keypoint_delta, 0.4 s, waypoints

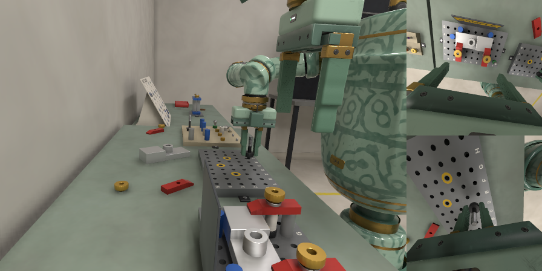R 140 213 669, 0 100 0, 100 0 3, 23. L 125 45 317, 1 100 0, -3 0 100, 110. Base. Camera 269, 1 25 97, 100 -6 0

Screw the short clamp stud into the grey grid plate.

R499500501524501500478501499 L500500500499500500501500500 B515520492
